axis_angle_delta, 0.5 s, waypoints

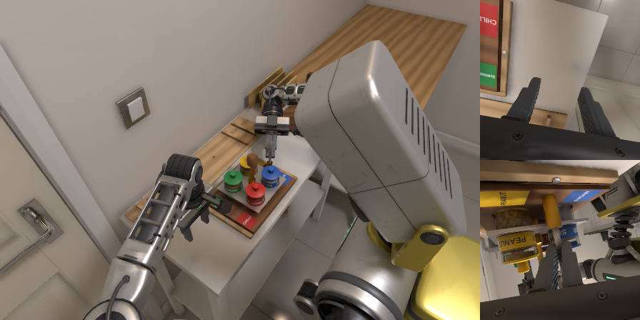R 427 -237 90, -47 78 -42, -86 -51 1, 7. L 422 108 123, 0 -1 -100, -1 100 -1, 50. Base. Camera 92 358 777, 42 -55 -72, -80 -59 -2

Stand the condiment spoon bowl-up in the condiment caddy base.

right position: 0.0 0.0 -0.6; rotation: -0.10 -0.75 -0.65 0.1; gripper: 3.4
base: 0.0 0.0 0.0
